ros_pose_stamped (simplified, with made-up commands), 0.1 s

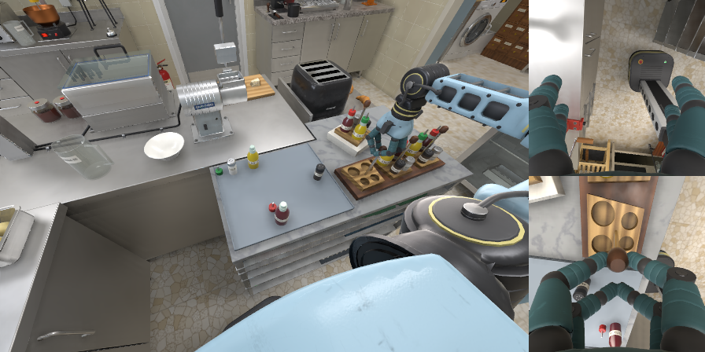R 319 -574 176, 0 0 -100, -100 2 0, 15, tips 19 -15 129, 19 16 130, -19 5 125, -19 -5 125. L 357 359 357, 0 0 -100, 0 -100 0, 112, tips 19 66 131, 19 -66 131, -19 -66 131, -19 66 131. Base. Head -30 52. Camera 117 -39 613, 53 -31 -79, -50 -87 0
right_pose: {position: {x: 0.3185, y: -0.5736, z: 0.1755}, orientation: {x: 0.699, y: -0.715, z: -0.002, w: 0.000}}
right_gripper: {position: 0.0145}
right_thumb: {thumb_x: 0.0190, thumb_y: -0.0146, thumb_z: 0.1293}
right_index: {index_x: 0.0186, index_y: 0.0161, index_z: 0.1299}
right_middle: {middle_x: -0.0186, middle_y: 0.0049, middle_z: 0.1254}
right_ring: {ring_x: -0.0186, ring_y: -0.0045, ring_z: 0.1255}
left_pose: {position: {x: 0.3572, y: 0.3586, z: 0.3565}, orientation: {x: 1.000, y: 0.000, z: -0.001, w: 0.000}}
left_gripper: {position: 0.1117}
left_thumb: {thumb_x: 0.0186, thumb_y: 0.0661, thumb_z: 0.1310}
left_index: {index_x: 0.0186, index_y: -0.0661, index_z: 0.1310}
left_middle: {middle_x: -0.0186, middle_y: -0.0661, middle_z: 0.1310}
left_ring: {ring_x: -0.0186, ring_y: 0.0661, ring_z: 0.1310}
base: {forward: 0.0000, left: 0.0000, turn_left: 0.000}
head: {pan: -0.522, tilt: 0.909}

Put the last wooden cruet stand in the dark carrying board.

right_pose: {position: {x: 0.3179, y: -0.5734, z: 0.1707}, orientation: {x: 0.699, y: -0.715, z: -0.001, w: 0.001}}
right_gripper: {position: 0.0002}
right_thumb: {thumb_x: 0.0192, thumb_y: 0.0136, thumb_z: 0.1133}
right_index: {index_x: 0.0186, index_y: -0.0268, index_z: 0.0960}
right_middle: {middle_x: -0.0186, middle_y: -0.0241, middle_z: 0.1024}
right_ring: {ring_x: -0.0186, ring_y: 0.0254, ring_z: 0.1015}
head: {pan: -0.521, tilt: 0.908}
